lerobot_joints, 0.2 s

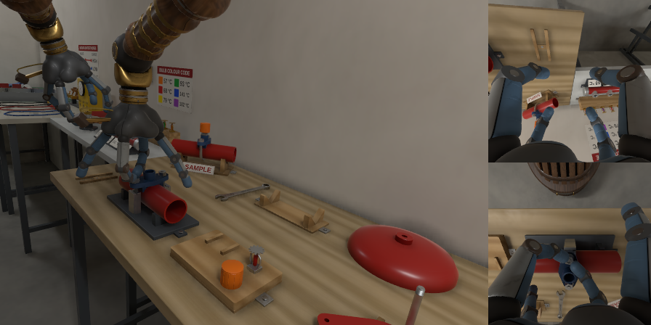R joints 21 53 -114 91 51 -71 39, 490 45 977, -1 0 -100, 71 71 -1, 10, tips 0 -15 163, 125 0 172, 1 15 162, -126 0 172. L joints -63 49 127 123 -16 -75 -120, 499 405 1087, 39 15 -91, -70 69 -19, 110, tips 0 65 179, 64 0 179, 0 -65 179, -65 0 178. Torso joints 723. Base. Camera 199 -593 1238, 69 67 -29, 71 -69 9
{"right_j1.pos": 21.3, "right_j2.pos": 53.0, "right_j3.pos": -114.1, "right_j4.pos": 90.6, "right_j5.pos": 50.5, "right_j6.pos": -71.5, "right_j7.pos": 39.3, "right_grip.pos": 5, "right_thumb_x.pos": 0.0, "right_thumb_y.pos": -14.8, "right_thumb_z.pos": 162.8, "right_index_x.pos": 124.9, "right_index_y.pos": 0.1, "right_index_z.pos": 172.3, "right_middle_x.pos": 0.5, "right_middle_y.pos": 15.2, "right_middle_z.pos": 161.6, "right_ring_x.pos": -126.2, "right_ring_y.pos": -0.1, "right_ring_z.pos": 171.9, "left_j1.pos": -62.9, "left_j2.pos": 48.6, "left_j3.pos": 127.2, "left_j4.pos": 123.0, "left_j5.pos": -15.8, "left_j6.pos": -74.7, "left_j7.pos": -120.4, "left_grip.pos": 56, "left_thumb_x.pos": 0.0, "left_thumb_y.pos": 64.6, "left_thumb_z.pos": 178.8, "left_index_x.pos": 64.4, "left_index_y.pos": 0.2, "left_index_z.pos": 178.6, "left_middle_x.pos": 0.0, "left_middle_y.pos": -64.6, "left_middle_z.pos": 178.6, "left_ring_x.pos": -64.6, "left_ring_y.pos": 0.3, "left_ring_z.pos": 178.5, "t1.pos": 723.1, "forward.pos": 0.0, "left.pos": 0.0, "turn_left.pos": 0.0}

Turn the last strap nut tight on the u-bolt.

{"right_j1.pos": 21.7, "right_j2.pos": 52.4, "right_j3.pos": -113.7, "right_j4.pos": 90.6, "right_j5.pos": 49.6, "right_j6.pos": -71.8, "right_j7.pos": 41.9, "right_grip.pos": 0, "right_thumb_x.pos": 0.0, "right_thumb_y.pos": -7.3, "right_thumb_z.pos": 157.2, "right_index_x.pos": 118.3, "right_index_y.pos": 0.1, "right_index_z.pos": 175.4, "right_middle_x.pos": -0.4, "right_middle_y.pos": 5.8, "right_middle_z.pos": 155.1, "right_ring_x.pos": -120.0, "right_ring_y.pos": 0.0, "right_ring_z.pos": 174.8, "left_j1.pos": -62.9, "left_j2.pos": 48.6, "left_j3.pos": 127.2, "left_j4.pos": 122.9, "left_j5.pos": -15.8, "left_j6.pos": -74.6, "left_j7.pos": -120.4, "left_grip.pos": 56, "left_thumb_x.pos": 0.0, "left_thumb_y.pos": 64.4, "left_thumb_z.pos": 178.7, "left_index_x.pos": 64.5, "left_index_y.pos": 0.2, "left_index_z.pos": 178.6, "left_middle_x.pos": 0.0, "left_middle_y.pos": -64.9, "left_middle_z.pos": 178.6, "left_ring_x.pos": -64.9, "left_ring_y.pos": 0.3, "left_ring_z.pos": 178.5, "t1.pos": 723.1, "forward.pos": -0.1, "left.pos": 0.0, "turn_left.pos": 0.0}
